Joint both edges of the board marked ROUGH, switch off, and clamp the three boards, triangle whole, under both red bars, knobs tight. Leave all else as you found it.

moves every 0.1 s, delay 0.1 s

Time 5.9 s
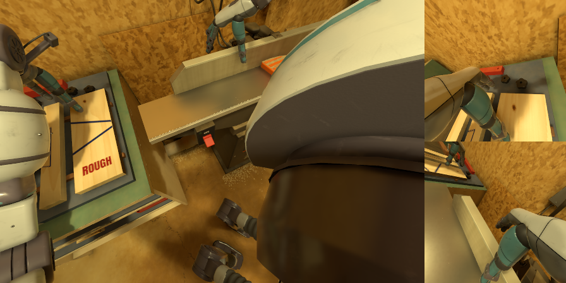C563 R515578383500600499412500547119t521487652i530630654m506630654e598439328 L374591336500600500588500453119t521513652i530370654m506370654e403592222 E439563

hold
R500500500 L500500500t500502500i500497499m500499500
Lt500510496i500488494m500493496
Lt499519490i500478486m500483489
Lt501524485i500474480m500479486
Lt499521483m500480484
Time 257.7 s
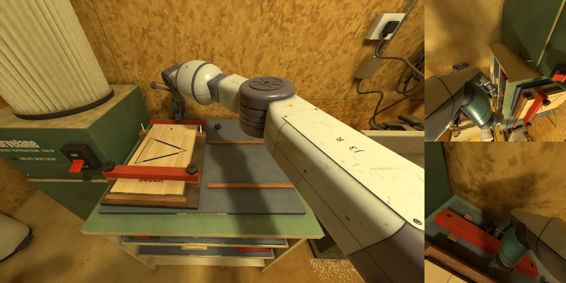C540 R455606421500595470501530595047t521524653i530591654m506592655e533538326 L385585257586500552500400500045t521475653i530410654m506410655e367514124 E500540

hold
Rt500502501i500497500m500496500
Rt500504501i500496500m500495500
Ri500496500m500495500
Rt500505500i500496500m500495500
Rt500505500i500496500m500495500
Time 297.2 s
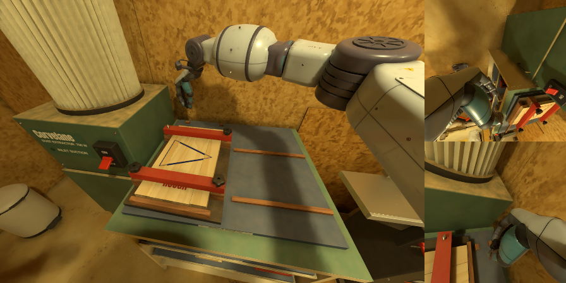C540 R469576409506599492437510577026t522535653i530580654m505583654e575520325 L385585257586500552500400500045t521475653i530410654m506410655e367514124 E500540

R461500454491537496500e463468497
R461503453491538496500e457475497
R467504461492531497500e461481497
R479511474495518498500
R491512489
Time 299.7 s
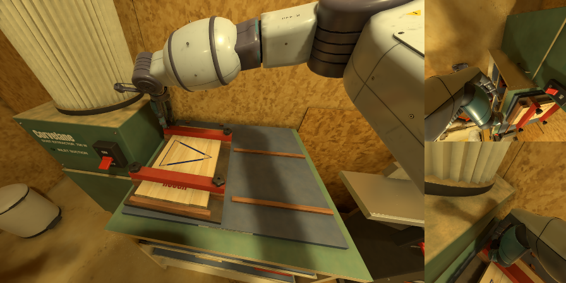C540 R450584383500600499491501600026t522535653i530580654m505583654e560501322 L385585257586500552500400500045t521475653i530410654m506410655e367514124 E500540

R500506500t502522493i499488496m501490496
hold
Rt502524492i500487496
Rt502527491i500485495m501488496
Rt503530489i499482494m501487495
Rt501516496i499491498m500493498
Rt500499500i499500500m500499500
Ri500501500m500501500
Rt500499500
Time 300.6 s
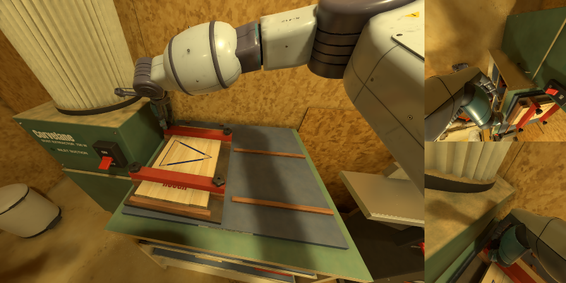C540 R450586382500600501491499600027t522535653i530581654m505584654e560502322 L385585257586500552500400500045t521475653i530410654m506410655e367514124 E500540

Ri500501500m500501500
Rt500499500m500501500
Rt500495500i500505500m500505500
Rt499490500i500510500m501509500
Ri499512500
Rt500495500i500506500m500503500
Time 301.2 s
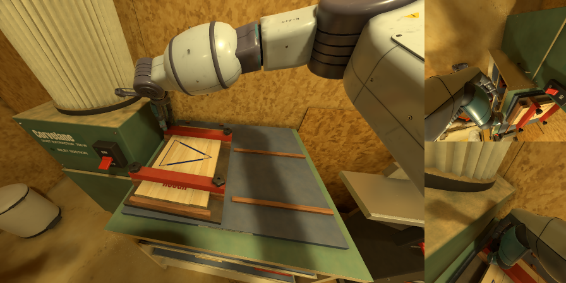C540 R450586382500600500491500600043t521527653i530589654m506592654e560502322 L385585257586500552500400500045t521475653i530410654m506410655e367514124 E500540

Rt500499500i500500501m500499500
Rm500498500
hold
hold
R498499503
R496498507
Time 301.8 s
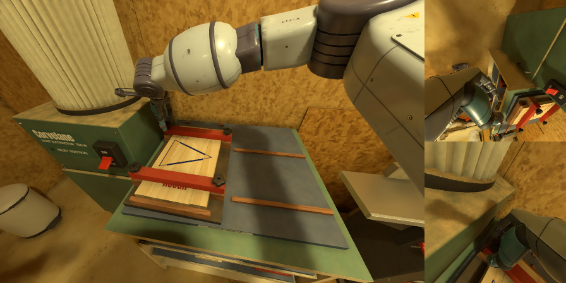C540 R450586382500600500491500600047t521524653i530591655m506592654e560502322 L385585257586500552500400500045t521475653i530410654m506410655e367514124 E500540

R492498512
R488499516e485503501
R488499519
R492499521
R500500522t500505500
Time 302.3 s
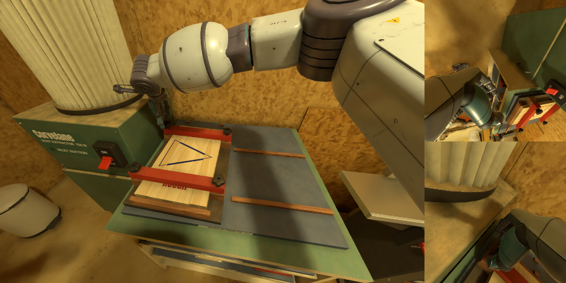C540 R445585388500600500491500600052t522520653i530591655m506592654e555503323 L385585257586500552500400500045t521475653i530410654m506410655e367514124 E500540

R508500521t498507500
R516500517t497507499
R522500510t493506499e515498500
R524501501t491502499e521494498
R523502492t489496500
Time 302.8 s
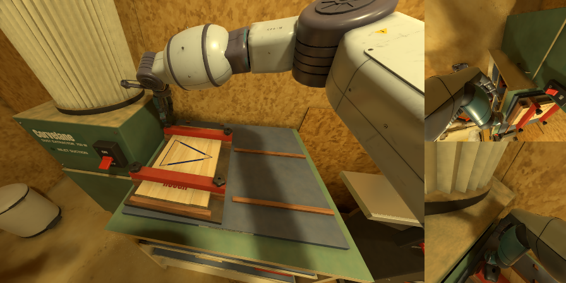C540 R449585396500600500492500600040t528531652i530591655m506592654e556506323 L385585257586500552500400500045t521475653i530410654m506410655e367514124 E500540

R517502485t491491501
R509502479t494488501
R500501478t498487501
R492501479t501489501
R485500484t504492501e490495499
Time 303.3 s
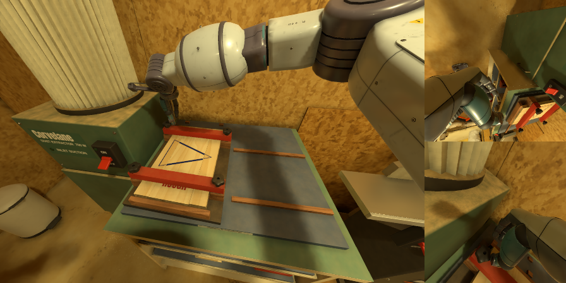C540 R455585390499600500491500600045t514527652i530591655m506592654e563503323 L385585257586500552500400500045t521475653i530410654m506410655e367514124 E500540

R481500491t506496501e482496500
R480500499t506499501
R481501507t506502501
R486502513t504504500
R492501519t503507500
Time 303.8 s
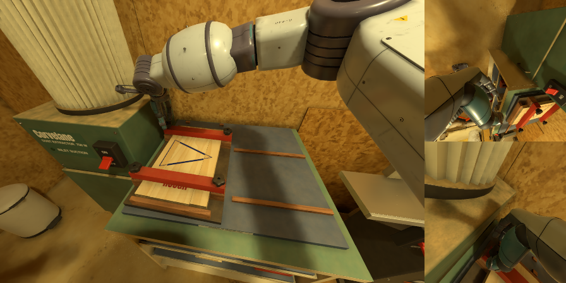C540 R447585387500600500491500600055t520516654i530591655m506592654e557503323 L385585257586500552500400500045t521475653i530410654m506410655e367514124 E500540

R500500520500500500500t501507500
R508499520t499509500e500503501
R515500516t497509499e507499500
R521500510t494507499
R524500501t491504499
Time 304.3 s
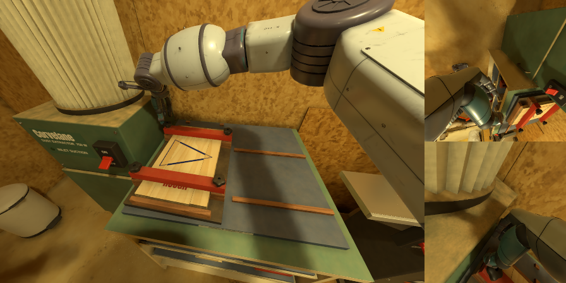C540 R447585396500600500492500600047t529525654i530591655m506592654e554505323 L385585257586500552500400500045t521475653i530410654m506410655e367514124 E500540

R523501492t489498499
R517502484t490492500
R509502479t494488501
R500501478t498487501
R492501479t501489501e498493498
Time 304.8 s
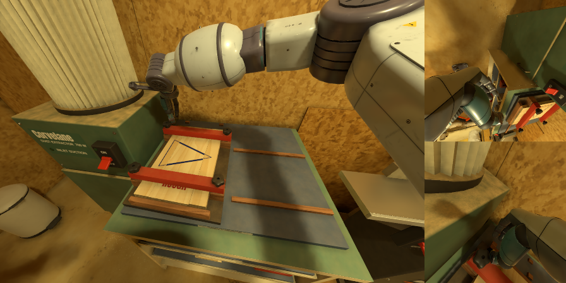C540 R455585392499600500492500600040t516531652i530591655m506592654e563504323 L385585257586500552500400500045t521475653i530410654m506410655e367514124 E500540

R485500484t503491501e489494499
R480500490t505495501e483497500
R479500498t507498501
R480501506t507502501
R485501514t505504501
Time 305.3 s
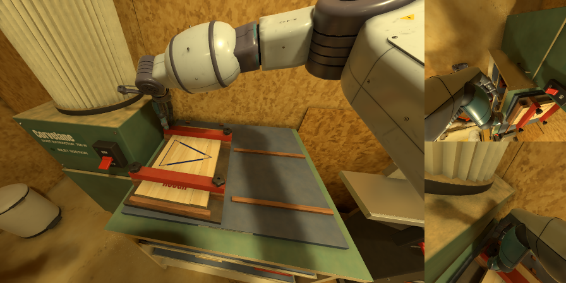C540 R449585386500600500491500600054t518517653i530591655m506592654e558503323 L385585257586500552500400500045t521475653i530410654m506410655e367514124 E500540

R492501518t503505500
R501500520t501506500
R508500519t499507499e501503501
R511500515t497508499e505500500
R509500509t494508499
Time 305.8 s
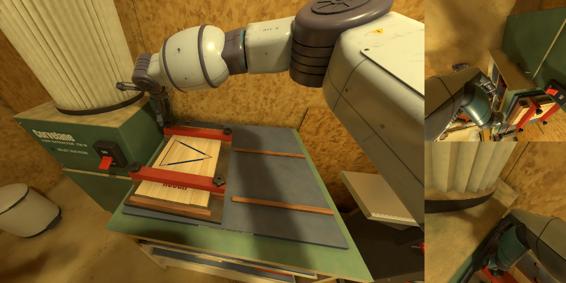C540 R445586394500600499492501600051t528520654i530591655m506592654e553506324 L385585257586500552500400500045t521475653i530410654m506410655e367514124 E500540

Rt491504499
Rt490501500
R502501499t490498500
R502501499t491495500
R509501500t493493500
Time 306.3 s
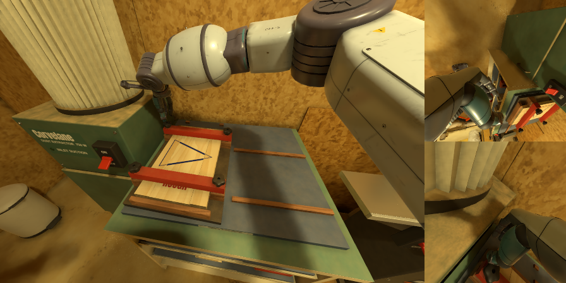C540 R447585396500600500492500600040t523532653i530591655m506592654e554506324 L385585257586500552500400500045t521475653i530410654m506410655e367514124 E500540

R517501500t493491500
R522501495t494489501
R520502488t495487501
R513502481t498486501e517492497
R505501477t501487501e510491497
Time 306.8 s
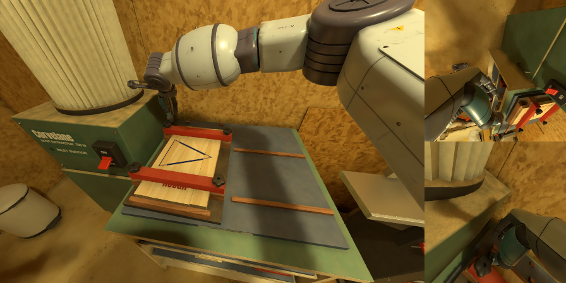C540 R454585395500600500492500600042t516530652i530591655m506592654e560505323 L385585257586500552500400500045t521475653i530410654m506410655e367514124 E500540

R496500477t503491501e502493498
R490500481t505495501e496496499
R484501488t505499501e488498500
R481501495t504505500e482500501
R480501503t502507500
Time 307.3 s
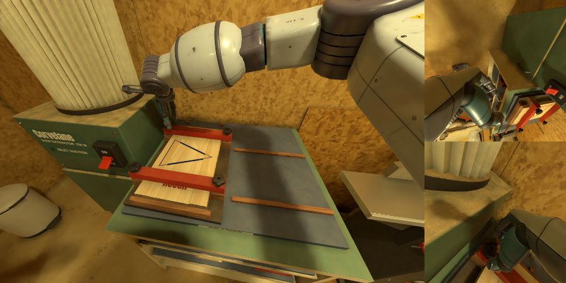C540 R452585386500600500491500600055t519516654i530591655m506592654e561502323 L385585257586500552500400500045t521475653i530410654m506410655e367514124 E500540

R483500509t501508499
R489501515t501508499
R495500520t501509499
R504500522t500509499
R511500520t498509499e504503501
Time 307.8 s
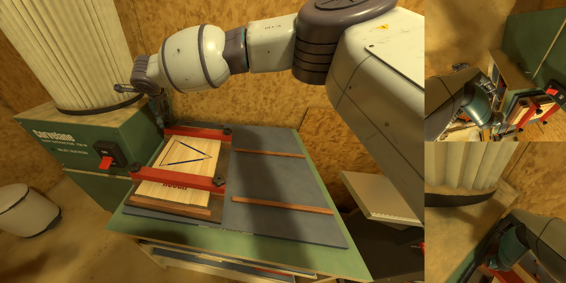C540 R445586391500600500491500600051t524520653i530591655m506592654e553505324 L385585257586500552500400500045t521475653i530410654m506410655e367514124 E500540

R519500514t496507499e512499500
R523500507t493503500e519497499
R524501498t491498500e522497499
R521501490t491493501e524496498
R514502482t493489501e519493497
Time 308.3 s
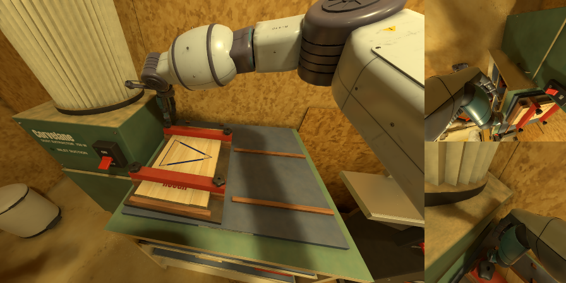C540 R452585396500600500492500600036t523535652i530591655m506592654e558505323 L385585257586500552500400500045t521475653i530410654m506410655e367514124 E500540

R506501478t497487501
R496501478t500487501
R489500481t503490501
R483500487t505493501
R480500493t507497501
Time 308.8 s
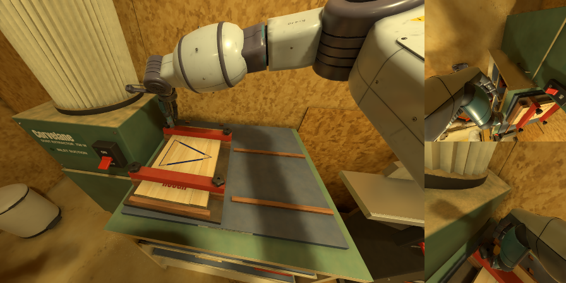C540 R454586388500600500491500600050t514522652i530591655m506592654e563503323 L385585257586500552500400500045t521475653i530410654m506410655e367514124 E500540

R479501502t506500501
R482501510t505503501e479502501
R488500516t502505500
R495499519t501507500
R504500519t500507499
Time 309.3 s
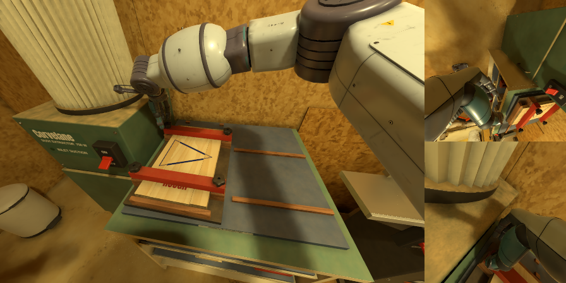C540 R445586389500600500491500600053t523518654i530591655m506592654e554504323 L385585257586500552500400500045t521475653i530410654m506410655e367514124 E500540

R511500519t498508499
R519501514t496507499
R523501507t492505499
R524501498t490500500e523495498
R521502489t489494500e522492497
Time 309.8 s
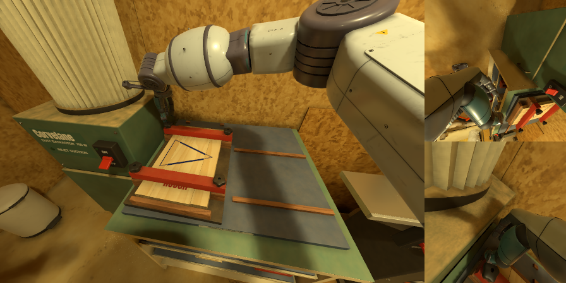C540 R450585397500600500492500600039t529532652i530591655m506592654e556506324 L385585257586500552500400500045t521475653i530410654m506410655e367514124 E500540

R514502482t491490501
R506502478t495488501
R496502478t499488501
R490501480t502489501
R483501486t504492501e488495499
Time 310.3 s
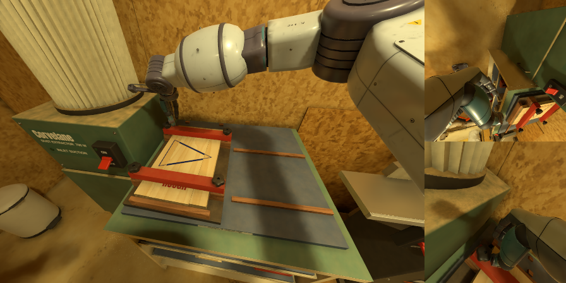C540 R455586390500600500491500600045t514527652i530591655m506592654e563504323 L385585257586500552500400500045t521475653i530410654m506410655e367514124 E500540

R480500491t507496501
R487500492t506500501
R498500490t506503501
R504500492t502505500
Rt500505500
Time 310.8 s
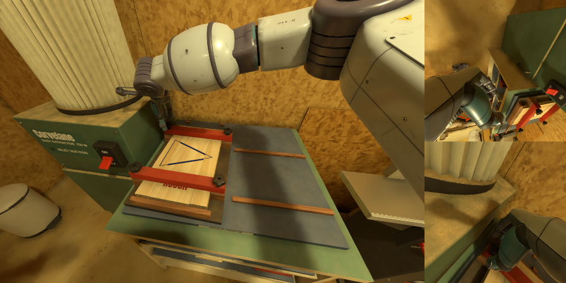C540 R449586384500600500491500600052t521519654i530591655m506592654e559502323 L385585257586500552500400500045t521475653i530410654m506410655e367514124 E500540

hold
hold
hold
R500501498500481500500
R501502497500462500500e534512501
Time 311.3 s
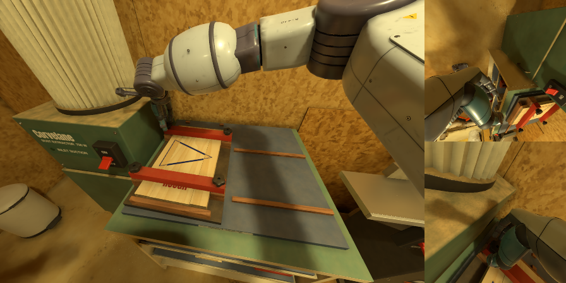C540 R450586383500600500491500600047t521524654i530591655m506592654e560502322 L385585257586500552500400500045t521475653i530410654m506410655e367514124 E500540

R503502499500456500500e536509499
R502500499500460501500e528509499
R500499499500463501500
R500500499499465501500
R501500500499466501500e514531506
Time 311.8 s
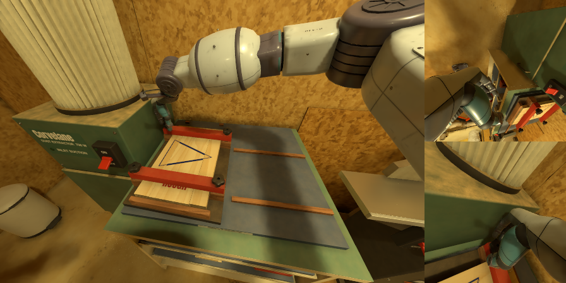C540 R450587382501600501429500570047t521524654i530591655m506592654e575510323 L385585257586500552500400500045t521475653i530410654m506410655e367514124 E500540

R502501500499467501500e509528504
R501500500499466501500
R501499499499465501500
R501500499499463501500e488540507
R500500499499460500500
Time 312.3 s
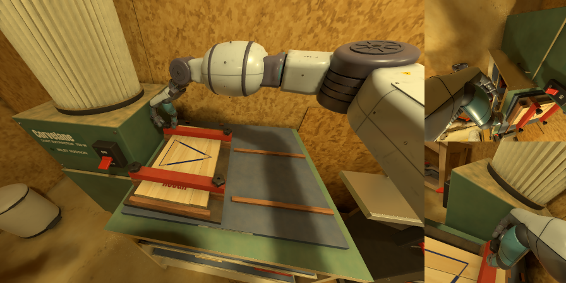C540 R451586382500600500403500525046t521524654i530591655m506590654e577524325 L385585257586500552500400500045t521475653i530410654m506410655e367514124 E500540

R499500499499456500500
R499501499499452499500m500503501e449523506
R499501500500449499500
R500500501500448499500e426502501
R500500501499448499500m500499500
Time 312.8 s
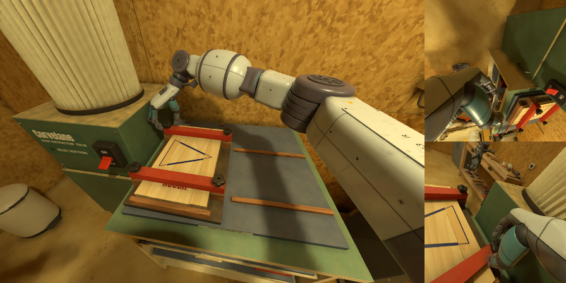C540 R452587382499600501413500452047t521524654i530591655m506592655e559537328 L385585257586500552500400500045t521475653i530410654m506410655e367514124 E500540

R500499500499460498500
R499499499499479498500
hold
R501499500
hold
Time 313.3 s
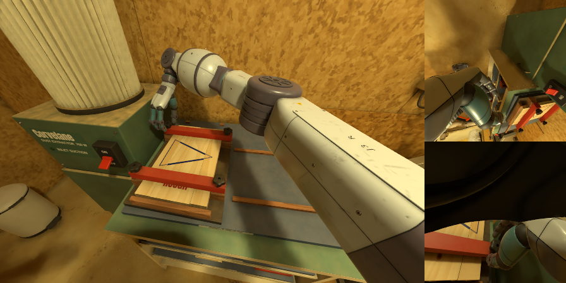C540 R452586382499600499450499413047t521524654i530591655m506592655e535537326 L385585257586500552500400500045t521475653i530410654m506410655e367514124 E500540

Rt500503500i500496500m500497500
Rt500506500i500493500m500494500
hold
Rt500506500i500493500m500494500
Rt500505500i500493500m500494500
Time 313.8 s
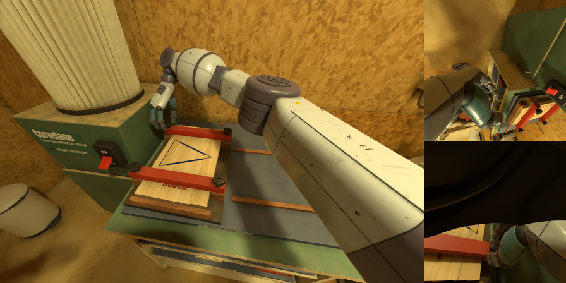C540 R452586382500600499450499413037t521529654i530585655m506587655e534537326 L385585257586500552500400500045t521475653i530410654m506410655e367514124 E500540

Rt500505500i500493500m500494500
Rt500500499i500493499m500498499
Rt501509498i500494498m500497499
Rt502523493i499487495m500493497
Rt503535488i499480492m500489496
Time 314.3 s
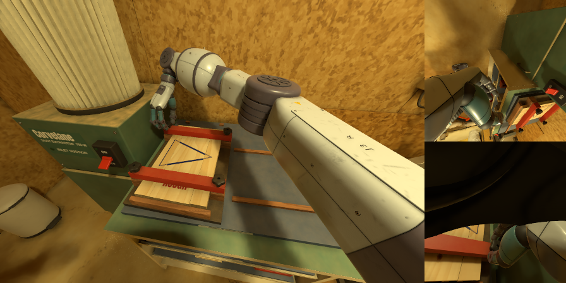C540 R452586382500600499450499413030t521531653i530579655m506582655e534537326 L385585257586500552500400500045t521475653i530410654m506410655e367514124 E500540

Rt503536488i499478492
Ri499477492m501488496
Rm501488495
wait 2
R499500500501515500500e526499505
R499500500501531500500
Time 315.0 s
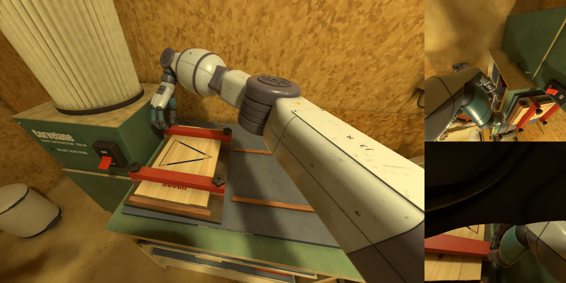C540 R452586382500600499449500414026t522534653i529579655m506581654e534537326 L385585257586500552500400500045t521475653i530410654m506410655e367514124 E500540

R499500500500540500500
R499500500500538501500e557500502
R499499501500525502500
R499499501500511502500
hold
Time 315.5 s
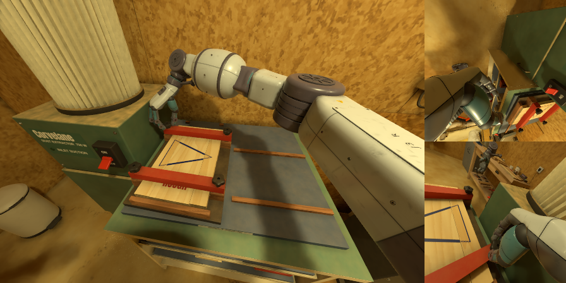C540 R451587382501600500412501452026t521534653i529579655m506581654e557536328 L385585257586500552500400500045t521475653i530410654m506410655e367514124 E500540

hold
hold
R499499501500515500500
R498499501500530500500e534491498
R498499501501538501500
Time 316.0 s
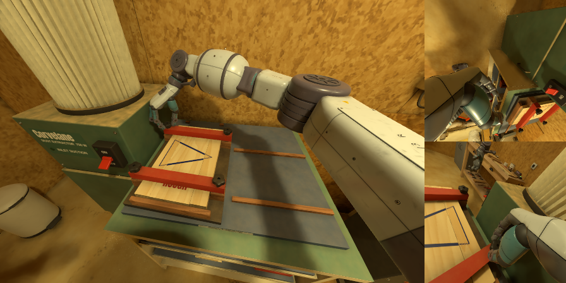C540 R451587382501600499405501470026t522534653i529579655m506581654e564535328 L385585257586500552500400500045t521475653i530410654m506410655e367514124 E500540

R498499501501536501500e535479495
R499499501501524501500
hold
hold
R500499501500500501500t502534487m501489496
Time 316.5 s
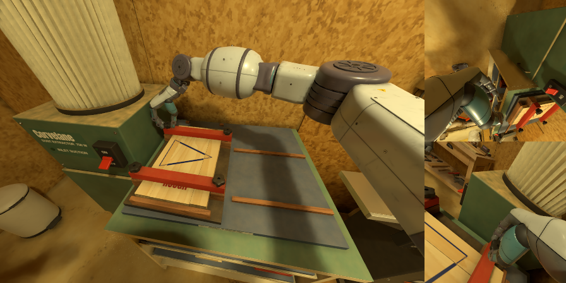C540 R451587382501600500400501503026t522534653i529579655m506581654e573530327 L385585257586500552500400500045t521475653i530410654m506410655e367514124 E500540

hold
R499499501500508500500
R498499502500522500500e510477496
R498499502501532500500
R498499502501534500500e505455493
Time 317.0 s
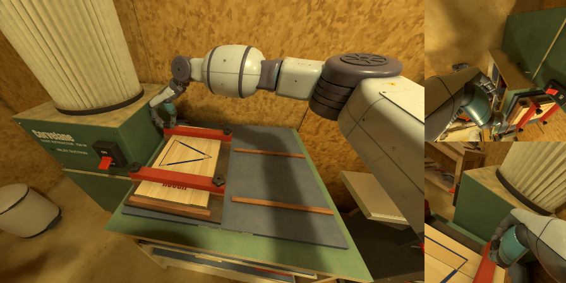C540 R450587382500600499402500522026t522533653i529578655m506581654e575526326 L385585257586500552500400500045t521475653i530410654m506410655e367514124 E500540

R498499502501530500500
R499499502501518501500
hold
hold
R499499502500512499500
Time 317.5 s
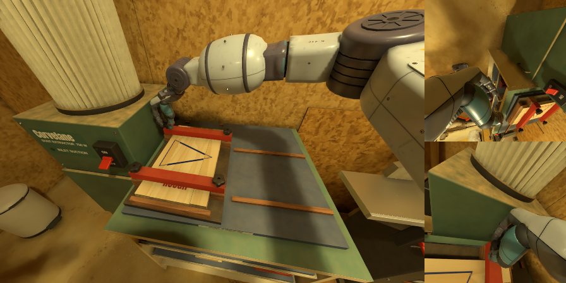C540 R450587382499600500415499553026t521533653i529578655m506581654e576512324 L385585257586500552500400500045t521475653i530410654m506410655e367514124 E500540

R499499502500525499500
R498499502500534499500e485477496
R498499503501536500500
R499499503501527500500
R500498502501513500500
